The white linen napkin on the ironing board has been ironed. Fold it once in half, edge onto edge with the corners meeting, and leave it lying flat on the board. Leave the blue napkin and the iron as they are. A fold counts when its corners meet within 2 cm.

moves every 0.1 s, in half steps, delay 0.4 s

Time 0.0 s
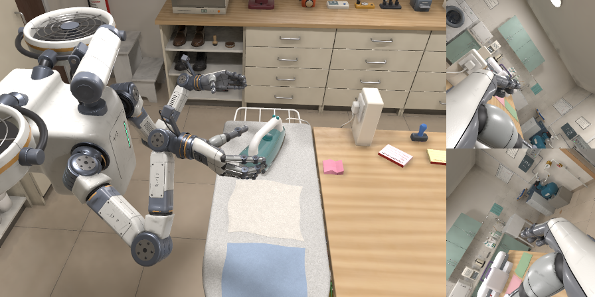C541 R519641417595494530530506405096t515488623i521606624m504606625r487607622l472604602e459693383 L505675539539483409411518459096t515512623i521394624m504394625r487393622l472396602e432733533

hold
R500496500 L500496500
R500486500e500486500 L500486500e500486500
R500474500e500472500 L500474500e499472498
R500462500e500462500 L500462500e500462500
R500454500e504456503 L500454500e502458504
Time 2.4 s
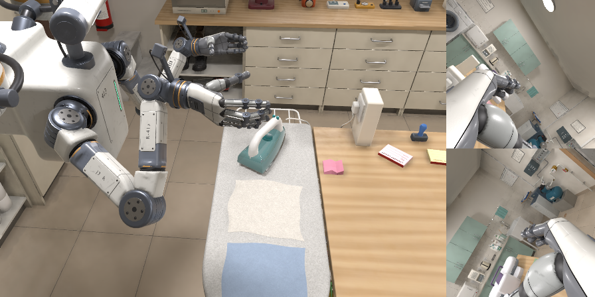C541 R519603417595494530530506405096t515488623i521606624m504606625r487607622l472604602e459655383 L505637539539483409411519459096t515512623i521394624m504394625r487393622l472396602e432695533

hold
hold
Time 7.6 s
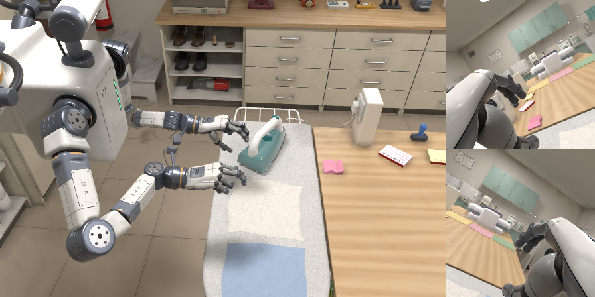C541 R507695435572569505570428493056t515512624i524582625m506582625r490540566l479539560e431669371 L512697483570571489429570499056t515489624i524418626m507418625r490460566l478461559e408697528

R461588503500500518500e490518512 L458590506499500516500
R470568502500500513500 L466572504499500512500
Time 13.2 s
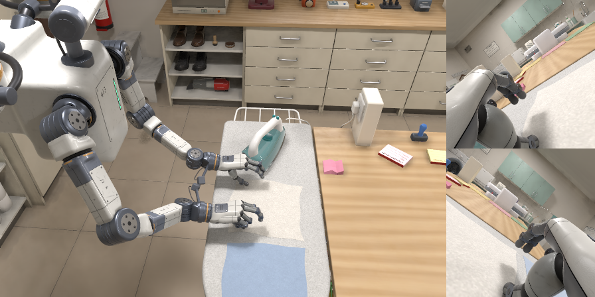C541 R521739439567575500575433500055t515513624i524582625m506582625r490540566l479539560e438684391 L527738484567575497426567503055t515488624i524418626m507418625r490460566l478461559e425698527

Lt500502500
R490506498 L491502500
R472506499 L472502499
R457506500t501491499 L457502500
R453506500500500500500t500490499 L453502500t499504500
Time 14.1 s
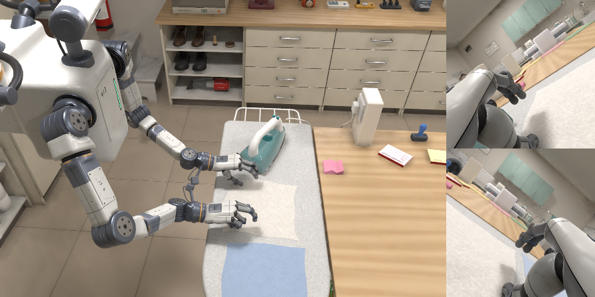C541 R515739439567574500574433500055t516512624i524582625m506582625r490540566l479539560e436684389 L520738484567575497426567503054t515487624i524418626m507418625r490460566l478461559e420698528

R453508500 L454504499502502499500t500506500
R453508500t499489500 L454502499
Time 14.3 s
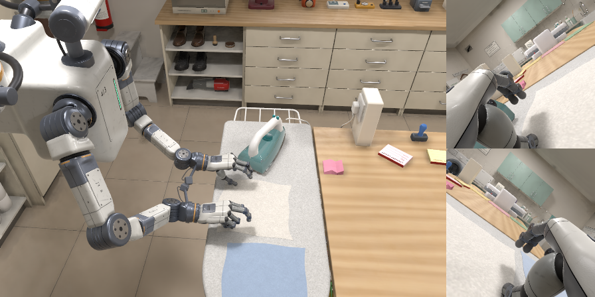C541 R511739439567574500574433500055t516512624i524582625m506582625r490540566l479539560e433684388 L515738484567574496426567503054t515487624i524418626m507418625r490460566l478461559e416698530

R462508500 L463502499t500507500
Rt499488500 L481504499t500507500
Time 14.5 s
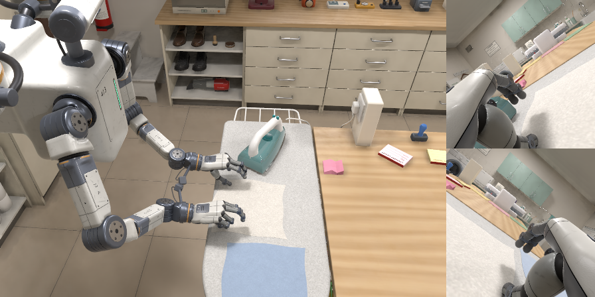C541 R506739439567574500574433500055t516512624i524582625m506582625r490540566l479539560e431684387 L510738484567574496426567503054t515487624i524418626m507418625r490460566l478461559e413697531

R493508499 Lt500507500
Lt500508500
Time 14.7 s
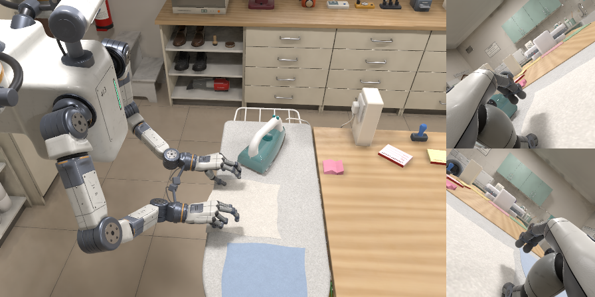C541 R501739439567574500574433500055t516513624i524582625m506582625r490540566l479539560e428684386 L505738484567574496426567504054t515486624i524418626m507418625r490460566l478461559e409697532

Rt499487500
R493504499 L497498499
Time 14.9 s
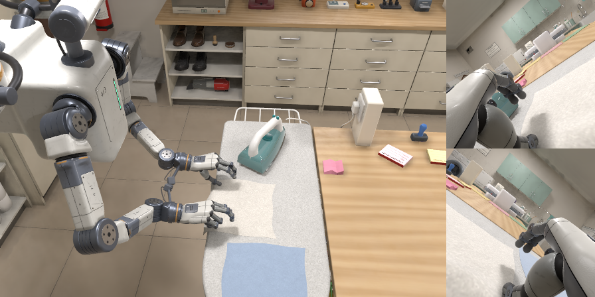C541 R498739439567574500574433500055t515513624i524582625m506582625r490540566l479539560e426685385 L502738484567574496426567504055t515487624i524418626m507418625r490460566l478461559e406696533

R488492499500500500500 L492486502500500500500t500509500
R470486500498500496500 L478480505500500496500
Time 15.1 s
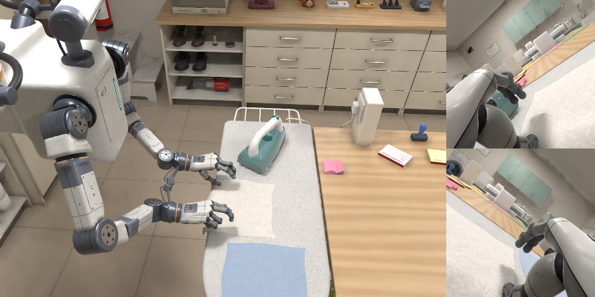C541 R498739439567574500574433500055t515513624i524582625m506582625r490540566l479539560e426685385 L501738484567574496426567504055t515487624i524418626m507418625r490460566l478461559e406696533

R436490498497500490500 L447486512499500489500t500501500
R418508498499500485500t499497500 L430504514500500487500t500495500
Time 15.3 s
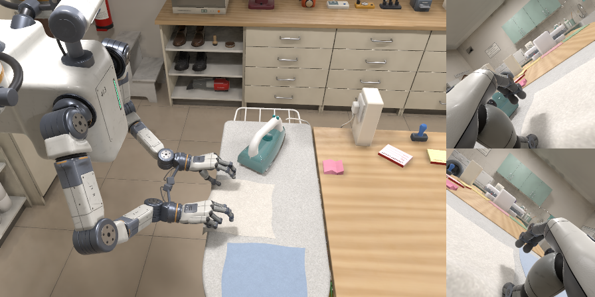C541 R498739439567574500574433500055t515513624i524582625m506582625r490540566l479539560e426685385 L501738484567574496426567504055t515487624i524418626m507418625r490460566l478461559e406696533

R432532500500500482500t500506500e475518517 L440530511501498484500t500494500
R461540503500500487500t501510500 L463540506501498484500
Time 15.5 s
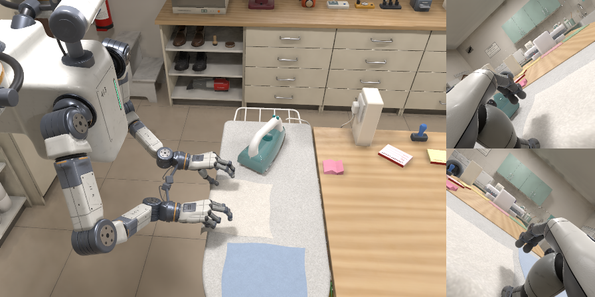C541 R496738439568574500574432500061t515506625i524582625m506582625r490540566l479539560e425684384 L500736484567574496426567503061t515494624i524418626m507418625r490460566l478461559e405695534

R485524501501500493500t501509500 L485522501500500491500
L497506499
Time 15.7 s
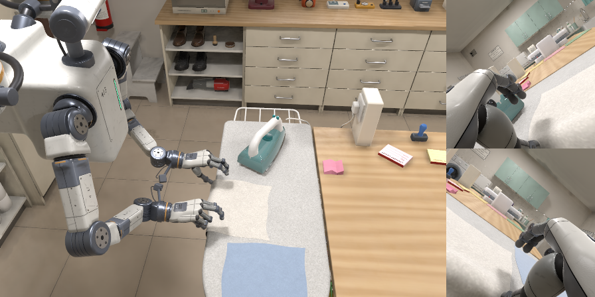C541 R488737438570571500571430500067t514501624i524582625m506582625r490540566l479539560e422684383 L493735486570571496429570503062t515494624i524418626m507418625r490460566l478461559e401694537

hold
Rt500501500
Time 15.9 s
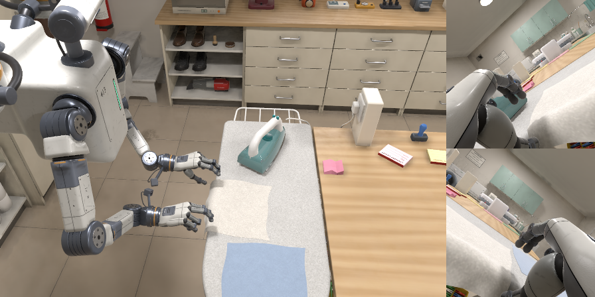C541 R482741438575566500566425501064t514504624i524582625m506582625r490540566l479539560e419686385 L487739487575567497433575503058t515490624i524418626m507418625r490460566l478461559e399693538

Rt500501500
R500500500
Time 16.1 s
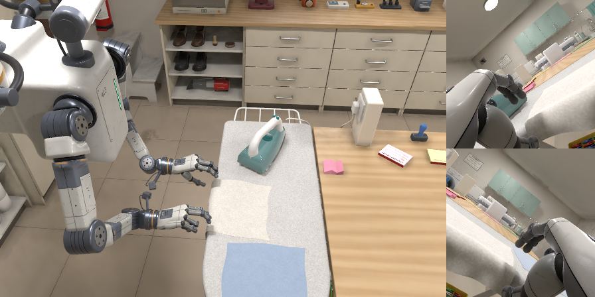C541 R481743439576564500564424500057t515510624i524582625m506582625r490540566l479539560e418688387 L487740487576564497436576503057t515489624i524418626m507418625r490460566l478461559e400693538

hold
hold
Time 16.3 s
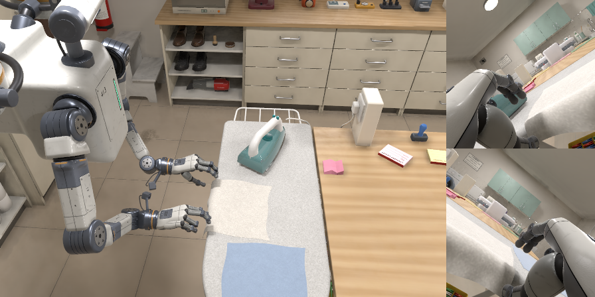C541 R481743439576565500565424500057t515510624i524582625m506582625r490540566l479539560e418688387 L487740487576565497435576503057t515489624i524418626m507418625r490460566l478461559e400693538

hold
hold
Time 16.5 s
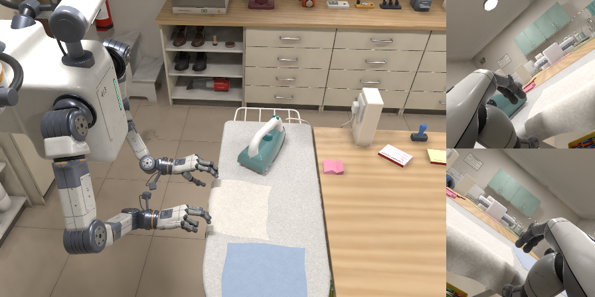C541 R481743439576565500565424500057t515511624i524582625m506582625r490540566l479539560e418688387 L487740487576565497435576503057t515489624i524418626m507418625r490460566l478461559e400693538

hold
hold
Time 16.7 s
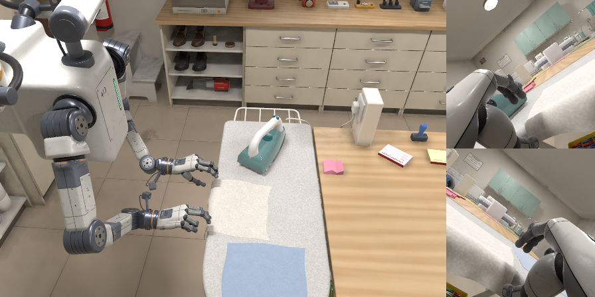C541 R481743439576565500565424500056t515511624i524582625m506582625r490540566l479539560e418688387 L487740487576565497435576503057t515489624i524418626m507418625r490460566l478461559e400693538

hold
hold
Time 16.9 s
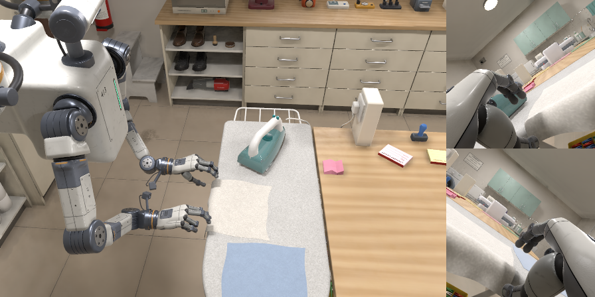C541 R481743439576565500565424500056t515511624i524582625m506582625r490540566l479539560e418688387 L487740487576565497435576503057t515489624i524418626m507418625r490460566l478461559e400693538

R501504502t500499500i500501500m500501500 L500502500t500501500i500499500m500498500
R505518504t500493500i500507500m500507500 L503514505t500506500i500493500m500493500
R508532507 L506528508
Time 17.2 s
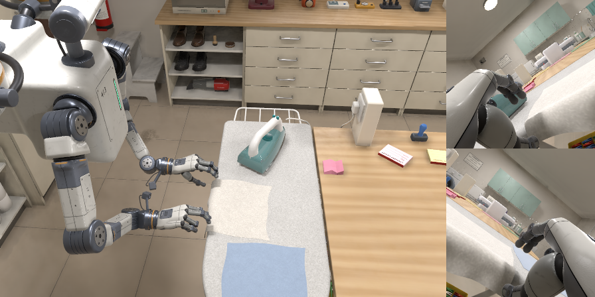C541 R481743439576565500565424500056t515511624i524582625m506582625r490540566l479539560e418688387 L487740487576565497435576503057t515489624i524418626m507418625r490460566l478461559e400693538

R513534507t500495500 L509528509
R516526505 L513520507499502498500
R519514501 L516512501
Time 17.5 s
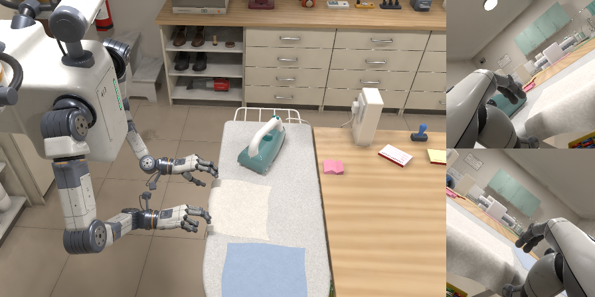C541 R481743439576565500565424500057t515511624i524583626m506583625r490540566l479539560e418689388 L487741487576565497435576503058t515490624i524417626m507417625r490460566l478461559e401694537

R521506498 L520506499500500500500
R526502498 L523504497
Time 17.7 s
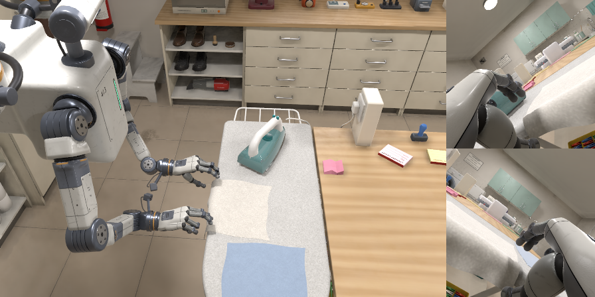C541 R482746439576565500565424500067t515506624i524588626m506588625r490540566l479539560e418690390 L487744488576565497435576503067t515493624i524412626m507412625r490460566l478461559e402694537

R526502498t500505500i500496500m500495500 L526502498t500494500i500504500m500505500
R515498499
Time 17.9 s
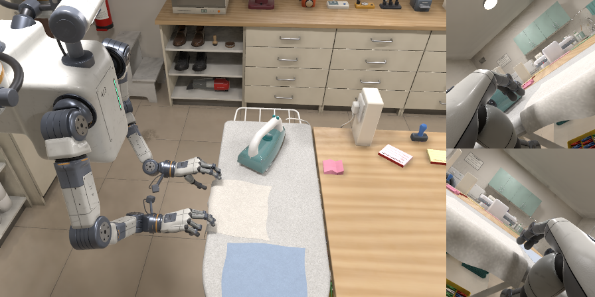C541 R484749440576565500565424500069t515505624i524589626m506589625r490540566l479539560e419691392 L489746488577564496436577503069t515495624i524411626m507411625r490460566l478461559e404694537

R504496498t500505500i500496500m500495500 L503498501t500494500i500504500m500505500
R497494499t500504500i500495500m500495500 L496496502t500495500i500505500m500505500
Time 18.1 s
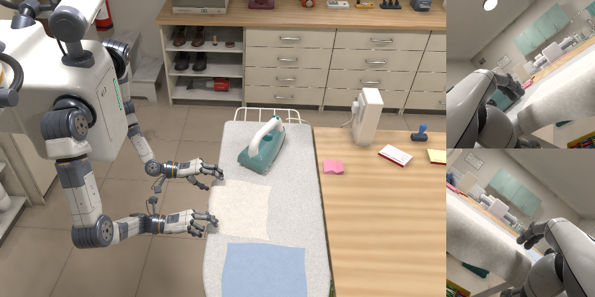C541 R486750440576565500565424500070t515505624i524589626m506589625r490540566l479539560e420691393 L491747488577564496436577503069t515495624i524411626m507411625r490460566l478461559e405695536

R496494500t500504500i500495500m500495500 L496496500t500496500i500505500m500505500
R496496500t500504500i500495500m500495500 L496496500t500496500i500505500m500505500
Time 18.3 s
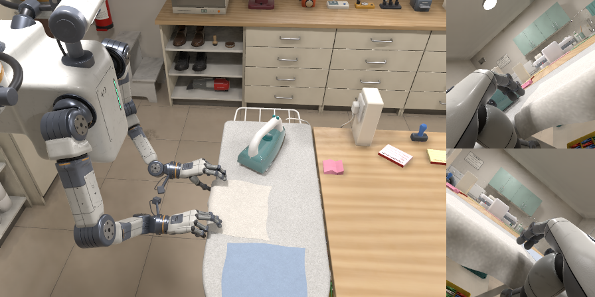C541 R489750440576565500565424500068t515505624i524589626m506588625r490540566l479539560e422691394 L494747488577564496436577503068t515494624i524411626m507412625r490460566l478461559e407696535

R496496500t500504500i500495500m500495500 L496496500t500496500i500505500m500505500
R496496500t500504500i500495500m500495500 L496498500t500496500i500505500m500505500
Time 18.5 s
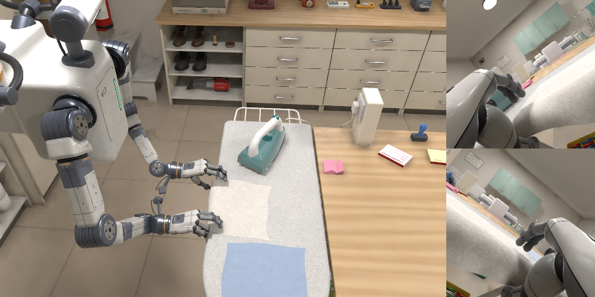C541 R489750440576565500565424500061t515509624i524585625m506585625r490540566l479539560e422691393 L494747488577564496436577503060t515490624i524415626m507416625r490460566l478461559e407696535

R496496500t500504500i500495500m500495500 L496498500t500496500i500505500m500505500
R494496501t500504500i500495500m500495500 L496496500t500496500i500505500m500505500
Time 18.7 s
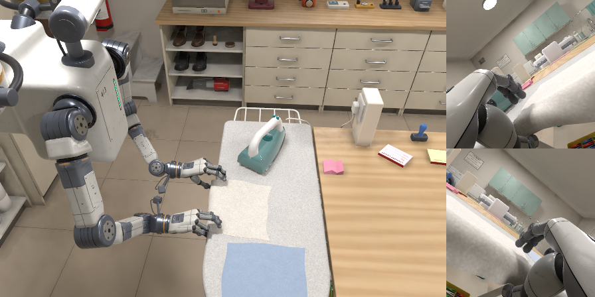C541 R489749440576565500565424500056t515511624i524582626m506581625r490540566l479539560e422691393 L494746488577564496436577503054t515487624i524418626m507419625r490460566l478461559e407695535

R491494500t500504500i500495500m500495500 L494496501t500496500i500506500m500505500
R491494500t500504500i500495500m500495500 L494496501t500496500i500506500m500505500
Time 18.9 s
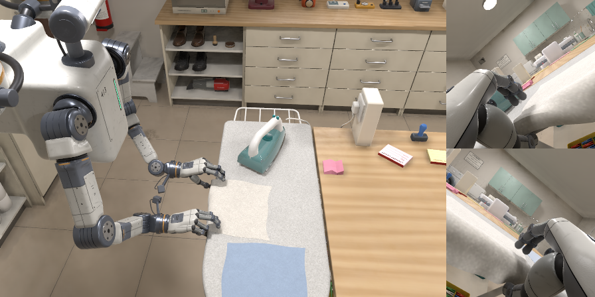C541 R488749440576565500565424500051t515513624i524579626m506579625r490540566l479539560e421691392 L493746488577564496436577503049t515485624i524421626m507422625r490460566l478461559e406695536

R491496500t500504500i500495500m500495500 L494496501t500496500i500506500m500505500
R491496500t500505500i500495500m500495500 L494498501t500496500i500506500m500505500
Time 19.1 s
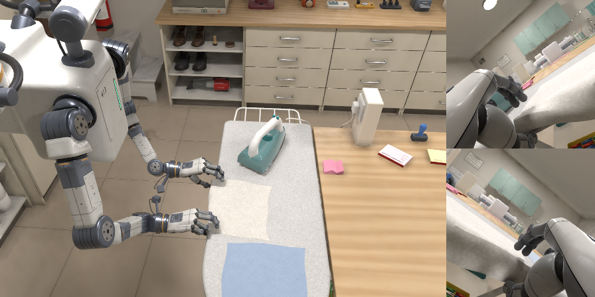C541 R488748440576565500565424500045t515516624i524576626m506575625r490540566l479539560e421690392 L493746488577564496436577503043t515482624i524424626m506425625r490460566l478461559e406695536

R489496501t500505500i500494500m500495500 L494498501t500496500i500506500m500505500
R489496501t500505500i500494500m500495500 L493496499t500496500i500506500m500505500
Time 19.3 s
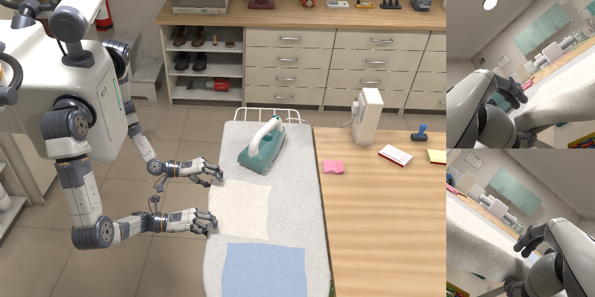C541 R487748440576565500565424500040t515518624i524573626m506572625r490540566l479539560e421690391 L492745488576564496436577503038t515480624i524427626m506428625r490460566l478461559e405695536

R491496500t500505500i500494500m500495500 L493496499t500496500i500506500m500505500
R491494500t500505500i500494500m500495500 L494498501t500496500i500506500m500505500
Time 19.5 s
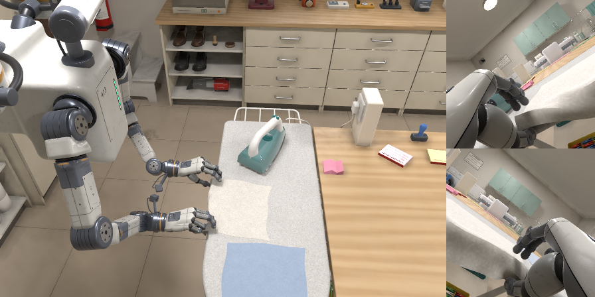C541 R486747440576565500565424500034t515520624i524570626m506569625r490540566l479539560e420690391 L491745488576564496436577503032t515478624i524431626m506431625r490460566l478461559e405695537

R491494500t500505500i500494500m500495500 L494498501t500495500i500506500m500505500
R491496500t500505500i500494500m500495500 L496496500t500495500i500506500m500505500
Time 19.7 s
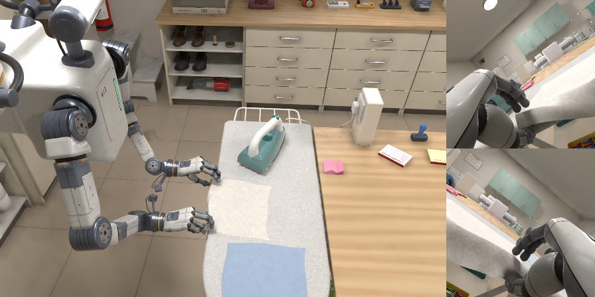C541 R485747440576565500565424500028t515523625i524567626m506566625r490540566l479539560e419690390 L491745488576564496436577503027t515476624i524435626m506434625r490460566l478461559e404695537

R491496500t500505500i500494500m500495500 L496496500t500495500i500506500m500505500
R491496500t500505500i500494500m500495500 L494496501t500495500i500507500m500506500
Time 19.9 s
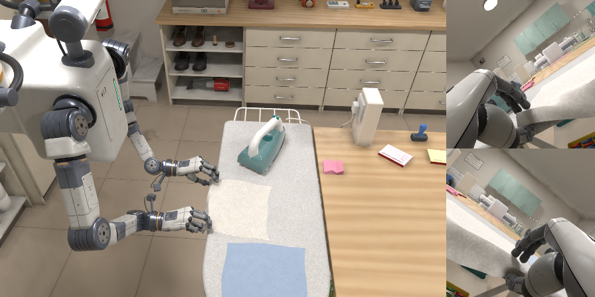C541 R484746440576565500565424500020t515527625i524562626m506562625r490540566l479539560e419690390 L490744488576564496436577503020t515473624i524439626m506438625r490460566l478461559e404694537

R491496500t500505500i500493500m500495500 L493498499t500495500i500507499m500506500
R491498500t499506500i500493499m500495500 L493500499t500495500i500506499m500506500
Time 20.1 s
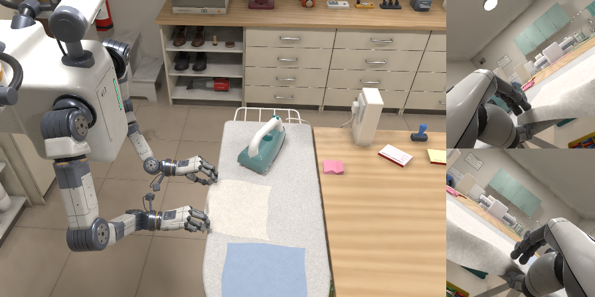C541 R483746440576565500565424500016t515529625i524559626m506560625r490540566l479539560e418690390 L489744488576564496436577503015t515471624i524442626m506440625r490460566l478461559e403694537

R492500502t499506500m500494500 L493502499t500495500m500506500
R492502502t500506500m500494500 L494502501t500494500
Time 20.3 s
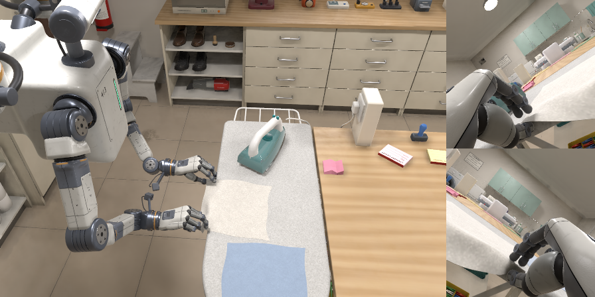C541 R482745440576565500565424500009t515532625i524556626m506557625r490540566l479539560e418689389 L489743488577564496436577503009t515468624i524445626m506443626r490460566l478461559e403694538

R494504501t500508499i499497499m500495499 L496504502t500492499
Ri499498499m500497498 Lt500492498i498503499m499505497r500500499
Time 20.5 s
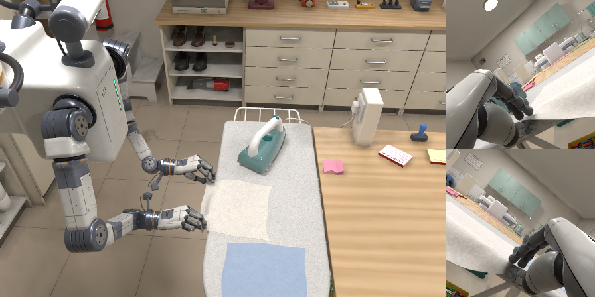C541 R481745440576565500565424500003t516535625i524552626m506554626r490540566l479539560e417689389 L488743488577564496436577503002t515465624i524450626m506447626r490460566l478461559e402694538

R500500500t501510497i498496499m499495497l500500499 L500498500t500487496i497506498m499508496r500500497l501500498
R502488499t502514495i498494498m499492496r500501498l500500497 L502488499t501484494i497508497m499510495
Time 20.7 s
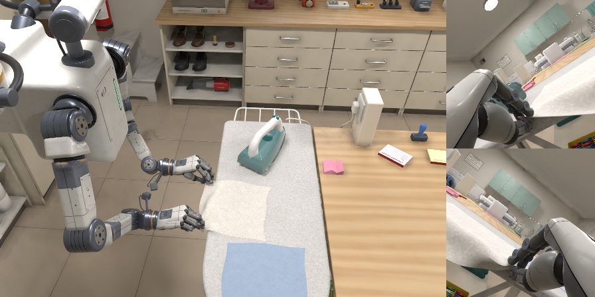C541 R480745440576565500565424500000t515536625i524550625m507551626r490540566l479539560e417689389 L487743488577564496436577503000t515465625i525451625m507449627r490460566l478461559e402694538

R502476499t502517494i497492497m498491495r500500497l501500497 L502478499r500500497l501499497
R502472499r500500497 L502472499m498509495r500500497
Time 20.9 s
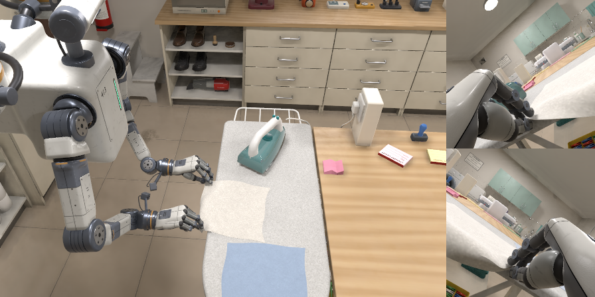C541 R479745440576565500565424500000t514537626i525549625m507550627r490540566l479539560e417689389 L486744488576564496436577503000t515464626i525451625m507450627r490460566l478461559e402694538

R502474499r500500497l501501497 L502474499r500500497l501500498
R502484499501498497500r500500497 L500482500r500500497l500500498
